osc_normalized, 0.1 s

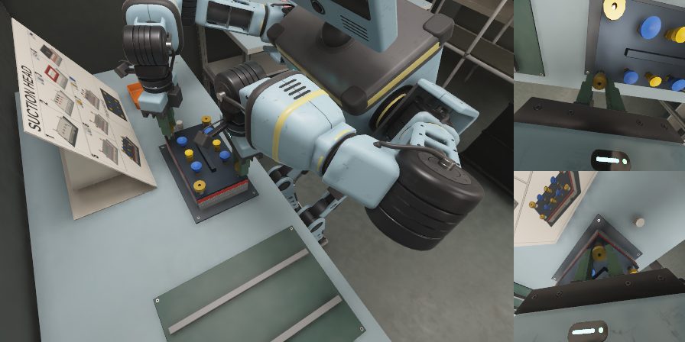R 540 -96 101, 0 0 -100, -61 -79 0, 23. L 439 96 100, 0 1 -100, -7 -100 -1, 23. Base. Camera 627 440 589, -34 -50 -79, -86 50 6

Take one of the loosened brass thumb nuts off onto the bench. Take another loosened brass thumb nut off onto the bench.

[0.010, -0.049, 0.006, 0.001, 0.000, 0.099, 0.67, -0.008, 0.055, 0.007, 0.000, 0.000, 0.014, 0.68, 0.000, 0.000, 0.000]
